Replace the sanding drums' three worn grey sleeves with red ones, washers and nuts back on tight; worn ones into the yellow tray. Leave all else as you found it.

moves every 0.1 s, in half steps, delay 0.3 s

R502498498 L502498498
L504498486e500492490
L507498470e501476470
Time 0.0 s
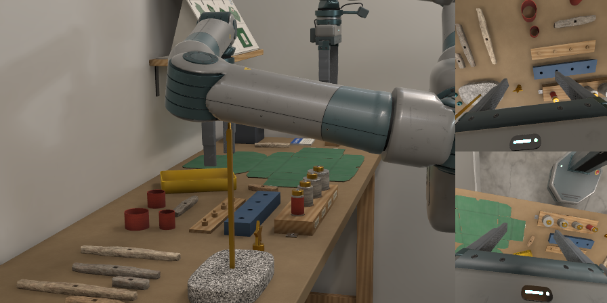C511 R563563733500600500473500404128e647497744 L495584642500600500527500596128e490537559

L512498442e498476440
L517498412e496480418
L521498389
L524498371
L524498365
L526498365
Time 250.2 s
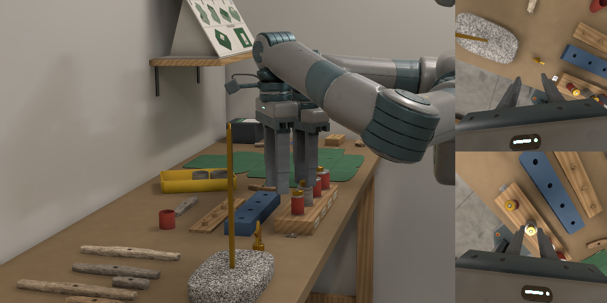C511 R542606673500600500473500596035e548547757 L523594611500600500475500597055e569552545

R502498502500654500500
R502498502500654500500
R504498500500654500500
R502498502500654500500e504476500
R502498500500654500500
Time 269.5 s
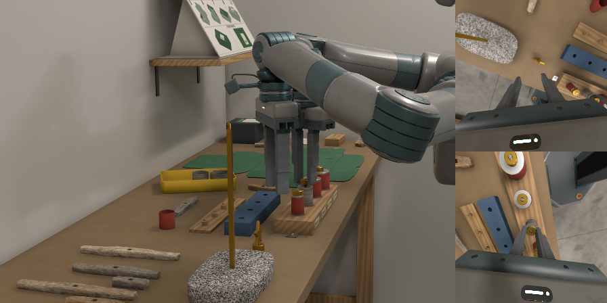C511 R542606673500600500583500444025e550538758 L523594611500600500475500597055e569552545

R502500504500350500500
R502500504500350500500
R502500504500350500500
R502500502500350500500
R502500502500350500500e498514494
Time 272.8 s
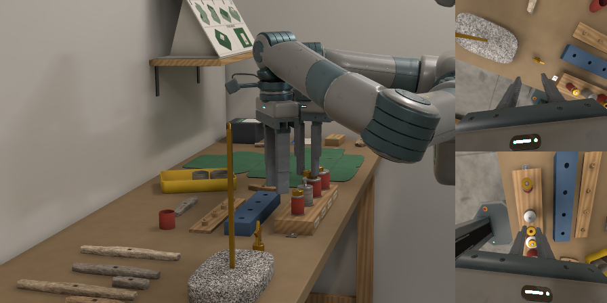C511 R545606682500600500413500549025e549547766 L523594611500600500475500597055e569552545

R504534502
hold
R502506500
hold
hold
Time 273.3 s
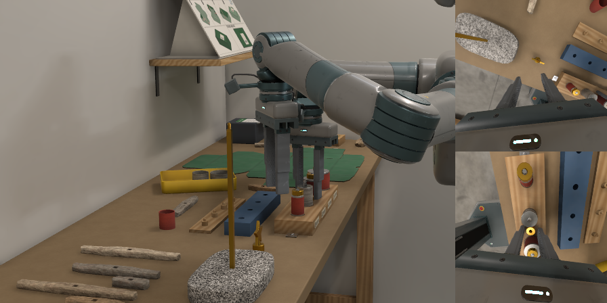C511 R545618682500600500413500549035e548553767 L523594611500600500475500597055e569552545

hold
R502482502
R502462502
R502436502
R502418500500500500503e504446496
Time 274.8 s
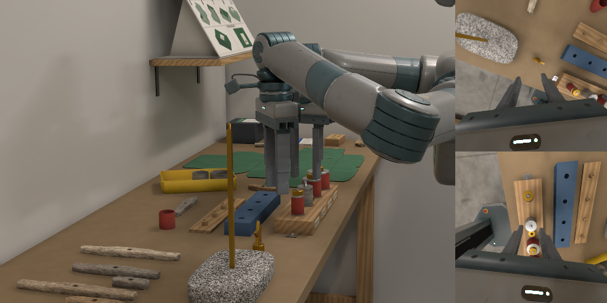C511 R542605673500600500413500550043e548545758 L523594611500600500475500597055e569552545

hold
hold
hold
hold
hold
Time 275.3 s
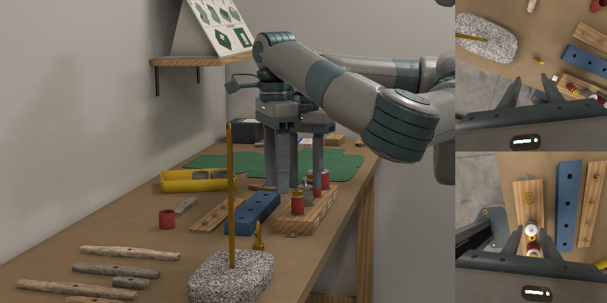C511 R542608673500600500413501549046e548547758 L523594611500600500475500597055e569552545

R502498500500500500460
R502498500500500500460
R502498500500500500467
hold
R502492502
R502480502
R502468502
R502464502
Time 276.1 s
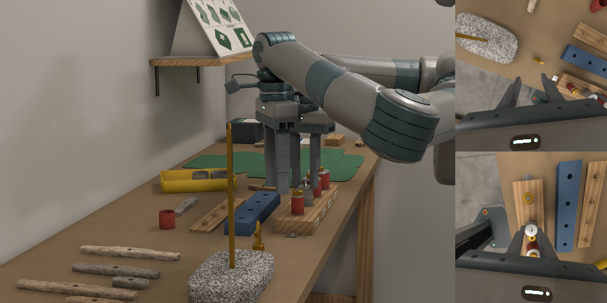C511 R542608673501600500413501549033e548547757 L523594611500600500475500597055e569552545

R504468502
hold
hold
R502494500
hold
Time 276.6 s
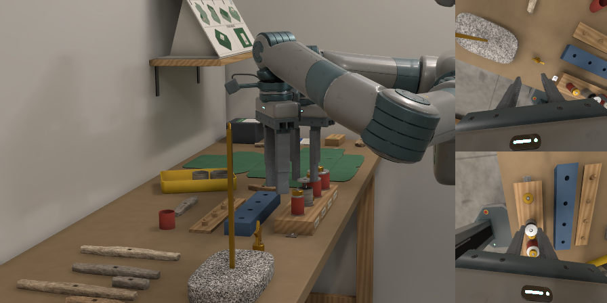C511 R542603673501600500413501549033e549544757 L523594611500600500475500597055e569552545

hold
hold
R504478506 L507498518
R506460514e504474506 L515498540
R515454542500502502500e507468536 L524498575
R524462575500504500500e510474566 L533500601500500500497e437470540
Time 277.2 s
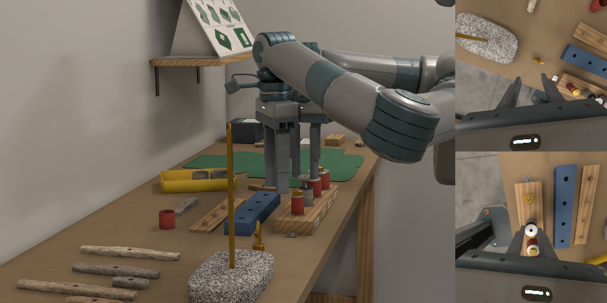C511 R542602673501600500413501549033e549544757 L523594611500600500475500597055e569552545

R535474609500508500500 L540500623
R542484633500510500500 L544500635
R548490645500510500500 L546500641
R550494652502510498500 L546500643
R550494654502510498500e544506645 L548502643
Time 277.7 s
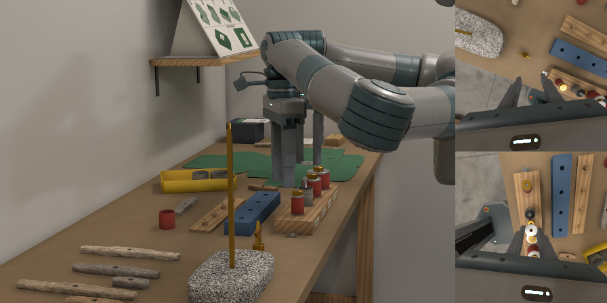C511 R546596686500600499415500552033e551539771 L529594629500600499475500597052e557547553

R549494656502510498500e554504646 L548502643502500500497
R549494656502510498500e564506648 L546502639502500500496
R550494652502510498500e572506644 L544504633e414460626
R546494639502510498500 L539518613
R540494621500508500500 L531532591
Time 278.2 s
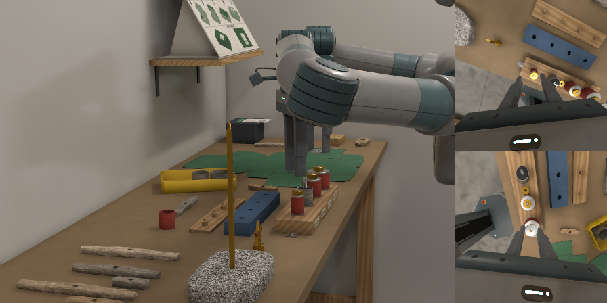C511 R554595712500600499418500557033e557540793 L536595653500600499475500597048e541541568

R533496595500506500500 L522542559
R524498569502506500500 L513540532
R515498540 L508528514
L504516504
hold
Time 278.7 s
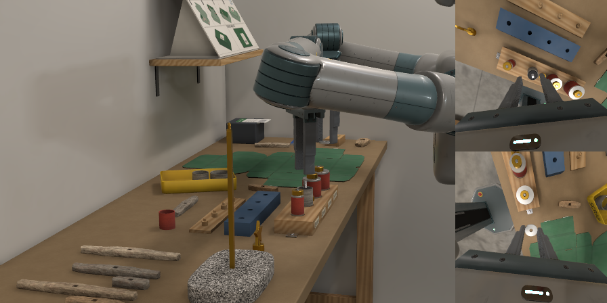C511 R562594737500600499421500562033e572542820 L542600672500600500475500597048e527537590

R504498502500500500500
hold
hold
hold
R502498500
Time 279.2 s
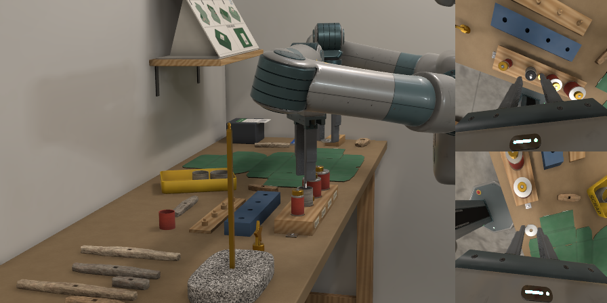C511 R563594740500600500422500563033e574542822 L542602673500600500475500597048e526538590

L502498498
hold
hold
L502500500
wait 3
L502498500
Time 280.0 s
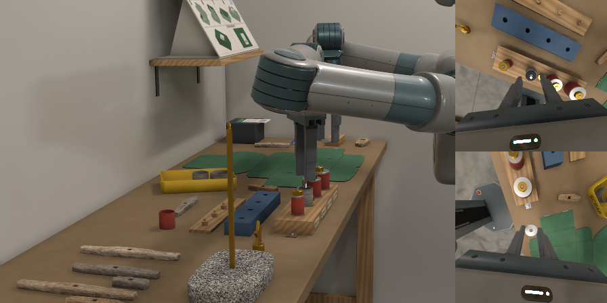C511 R563594740500600500422500563033e574542822 L542603673500600500475500597048e526539590

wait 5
L500514500
L500532500
L500552500
L502562500
L502558500
L502546500e496526502
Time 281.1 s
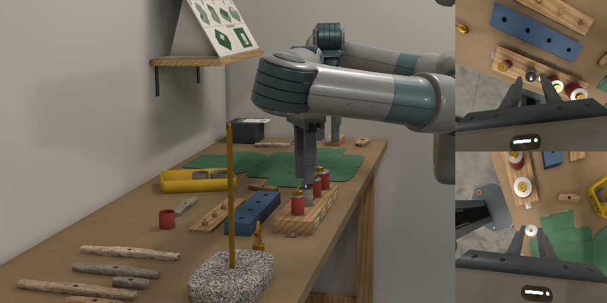C511 R563594740500600500422500563033e574542822 L542606673500600500475500597048e526541590

L502528500
hold
hold
L502500500500500500497
L502500500500500500496
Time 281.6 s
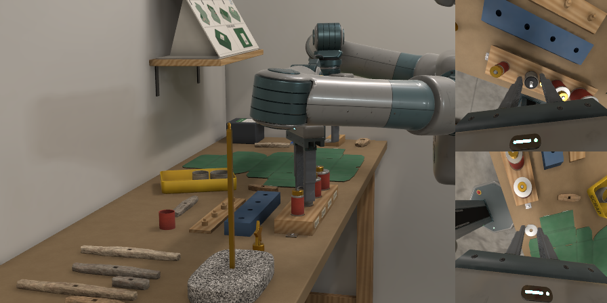C511 R563594740500600500422500563033e574542822 L542615673500600500475500597048e525546590

hold
L502498500500500500497
hold
L504498500500500500497
hold
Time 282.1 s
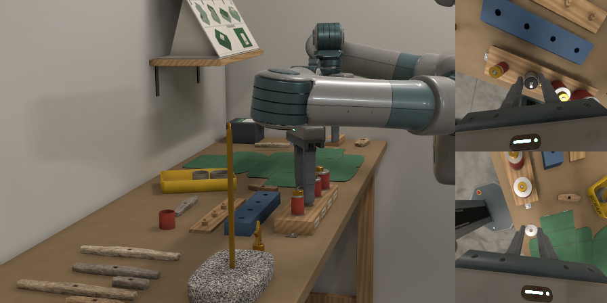C511 R563594740500600500422500563033e574542822 L542615673500600500475500597041e525546590

L502498500500500500497
hold
hold
hold
hold
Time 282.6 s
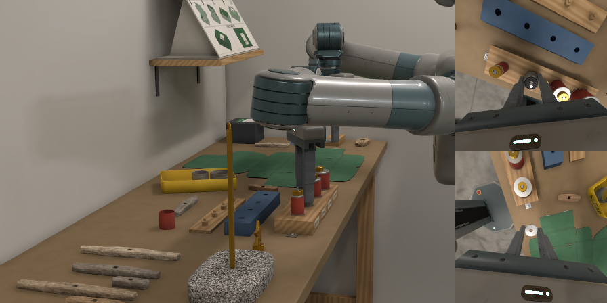C511 R563594740500600500422500563033e574542822 L542615673500600500475500597035e525546590

L502484500
L502468500
L502450502
L502442502
L502444502
L504454500
L502468500
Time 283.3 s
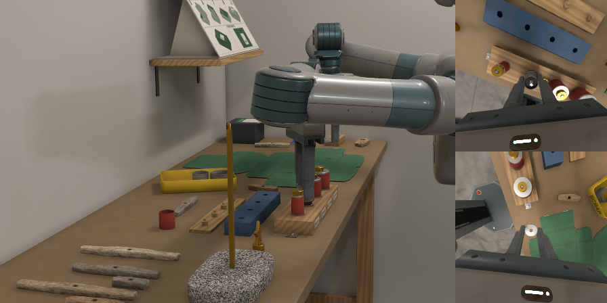C511 R563594740500600500422500563033e574542822 L542611672500600500475500597035e526543589

hold
hold
hold
hold
L502480500
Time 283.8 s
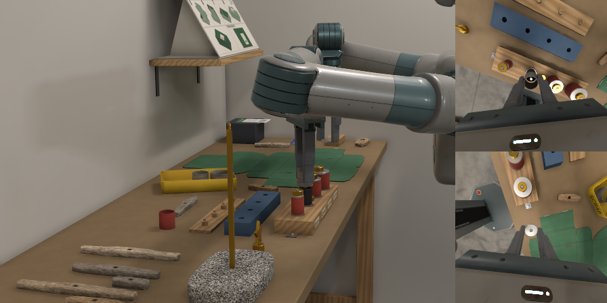C511 R563594740500600500422500563033e574542822 L542604673500600500475500597035e526540589

L502460502e504474504
L494438510e504460510
L483432522
L461446543
L440468562
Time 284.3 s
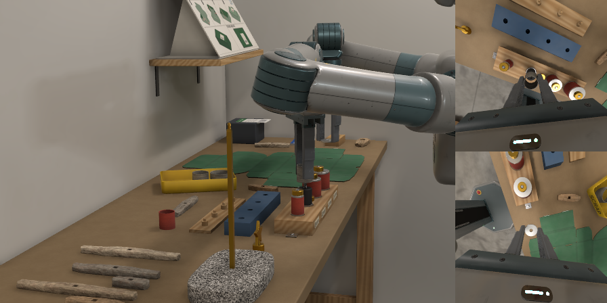C511 R563594740500600500422500563033e574542822 L542599673500600500475500597035e527537590

L420488584
L407500595e461504593
L401504603e463502601
L397504607500500502500
L395504607
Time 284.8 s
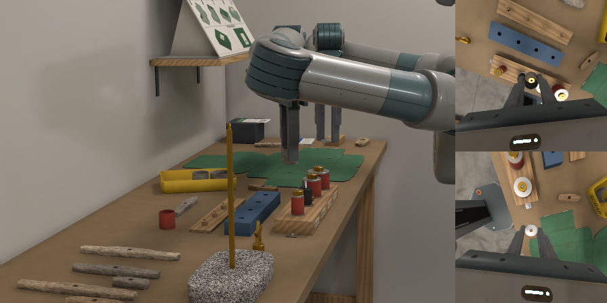C511 R563594740500600500422500563033e574542822 L532593682501600500475500597035e524534597

L395504609
L395504609
L395506609
L395504607
L395504607
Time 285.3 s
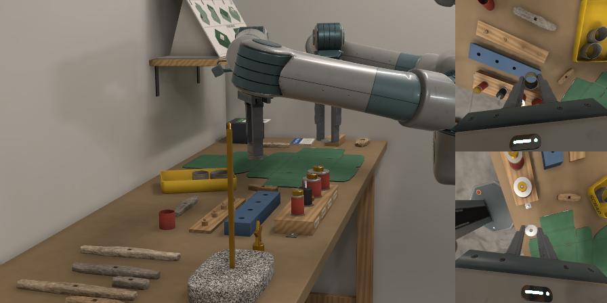C511 R563594740500600500422500563033e574542822 L513594702501600499475501597035e518534616

L395504607e496506632
L395506607
L393504607
L395506605
L403512597
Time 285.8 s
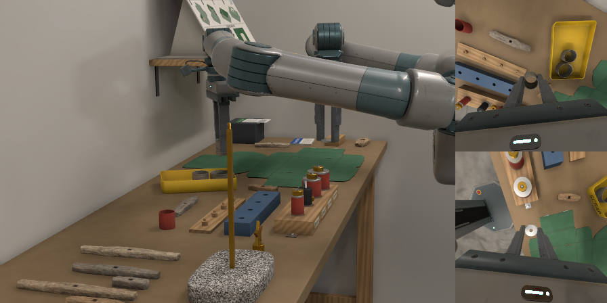C511 R563594740500600500422500563033e574542822 L493595723502600499475501597035e515536639

L413520590
L430536572
L449556551
L467566531
L482562513
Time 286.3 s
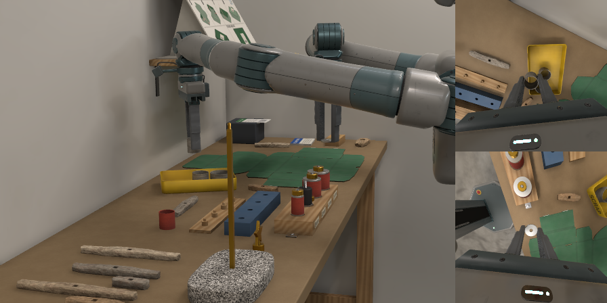C511 R563594740500600500422500563033e573541822 L474597742502600500475501597035e518539668

L492546504
L500526500
hold
hold
hold
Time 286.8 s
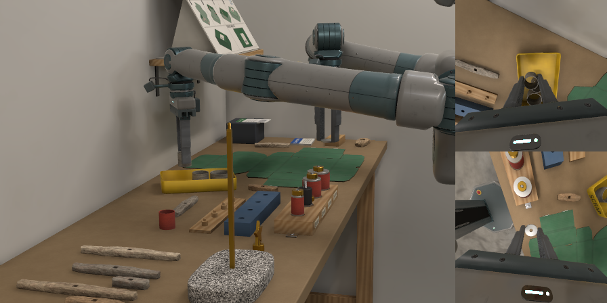C511 R563594740500600500422500563033e574541822 L468608748501600500475500597035e522545682

hold
hold
hold
L504496494
hold
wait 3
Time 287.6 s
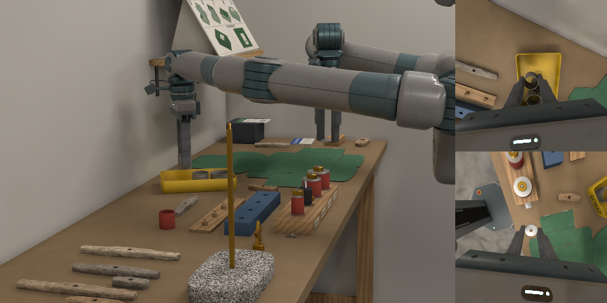C511 R563594740500600500422500563033e574542822 L468609748500600500475500597035e521546681

L498516498
L496534498
L496558498
L498570498
L500566496
L502552496500500500510
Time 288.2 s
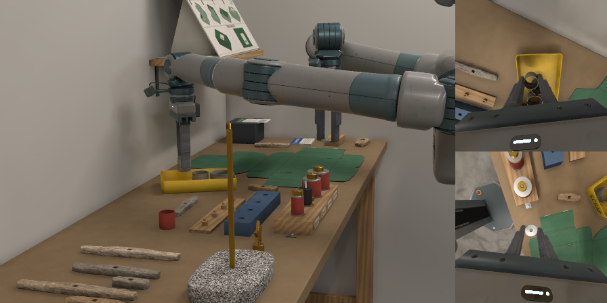C511 R563594740500600500422500563033e574542822 L468612747500600500475500597035e521547681

L502532496
hold
hold
L504500498
hold
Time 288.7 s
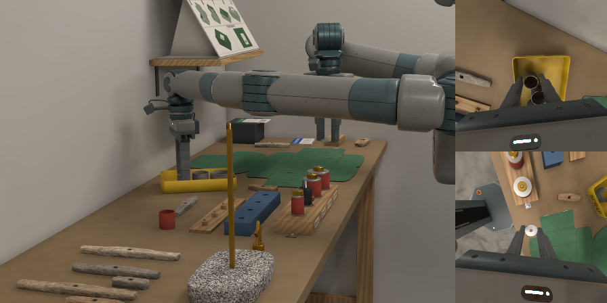C511 R563594740500600500422500563033e574542822 L467622747501600500475500597045e521554681

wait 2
L502478498
L502456498
L502418498
L504392492
L503380472
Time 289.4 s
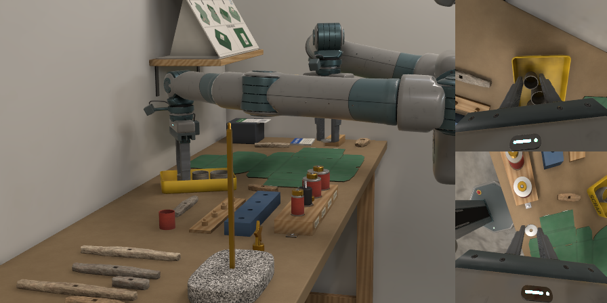C511 R563594740500600500422500563033e574542822 L467622747501600500475500597045e521554681

L502388444
L499418408
L498450378
L496476358
L496490348500500500503
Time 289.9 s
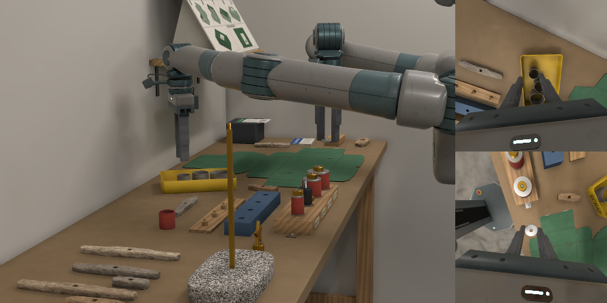C511 R563594740500600500422500563033e574542822 L467603743500600500475500597045e521544679

L496496346
L499498344
L499498344
L499498344
L496498346e512502370
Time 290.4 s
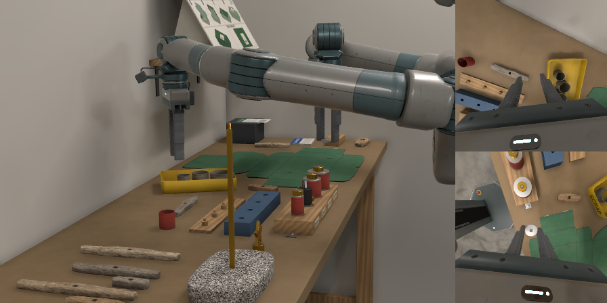C511 R563594740500600500422500563033e574542822 L466599717499600500475500597048e514540650

L496498346e516502378
L496498346e524502379
L498500348
L498512352
L498528364
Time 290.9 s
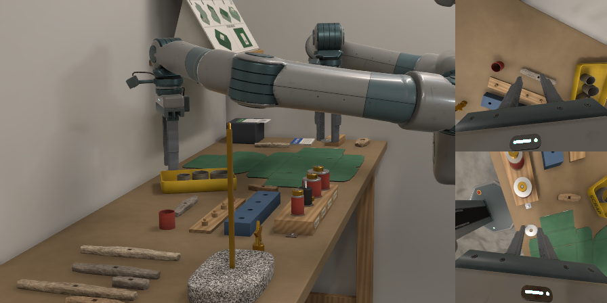C511 R563594740500600500422500563033e574542822 L464599688499600500475500597048e515540622

L499550396
L500568430
L501568462
L500556484
L502534494
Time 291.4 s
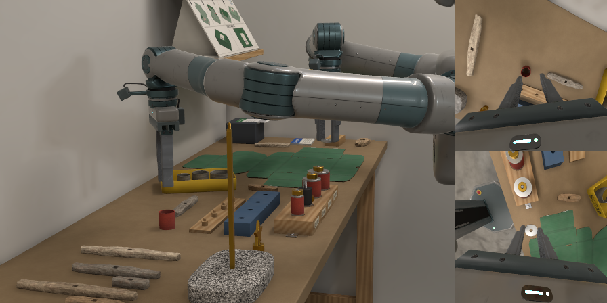C511 R563594740500600500422500563033e574542822 L463605661500600500475500597048e521545599

L502516498
hold
hold
hold
L502498502
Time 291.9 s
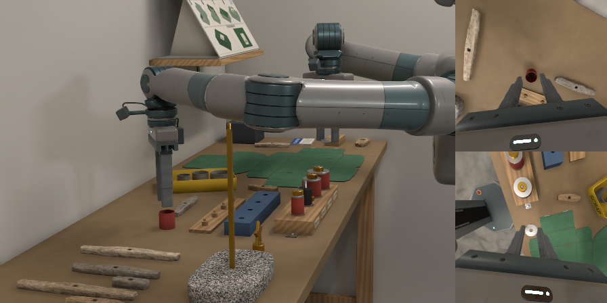C511 R563594740500600500422500563033e574542822 L463613659500600500475500597048e522549597

hold
hold
hold
hold
L502496504
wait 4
L504510500
